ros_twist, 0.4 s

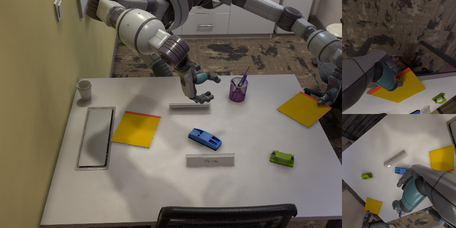R 689 -554 320, 32 86 -40, -13 -38 -92, 49, tips 21 24 153, 30 93 154, 6 93 154. L 928 52 6, -10 -99 -9, -1 -9 100, 1, tips 22 -48 153, 30 -69 154, 6 -69 155. Camera 1317 -1466 1148, -51 55 -66, 73 68 0

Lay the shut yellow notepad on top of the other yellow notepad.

right_twist: {linear: {x: 0.000, y: 0.000, z: 0.000}, angular: {x: 0.00, y: 0.00, z: 0.00}}
right_gripper: {position: 0.049}
right_thumb: {thumb_x: 0.000, thumb_y: 0.000, thumb_z: 0.000}
right_index: {index_x: 0.000, index_y: 0.000, index_z: 0.000}
right_middle: {middle_x: 0.000, middle_y: 0.000, middle_z: 0.000}
left_twist: {linear: {x: -0.002, y: -0.004, z: 0.054}, angular: {x: 0.00, y: 0.00, z: 0.00}}
left_gripper: {position: 0.000}
left_thumb: {thumb_x: 0.006, thumb_y: -0.042, thumb_z: -0.019}
left_index: {index_x: -0.001, index_y: 0.026, index_z: -0.012}
left_middle: {middle_x: 0.002, middle_y: 0.016, middle_z: -0.006}
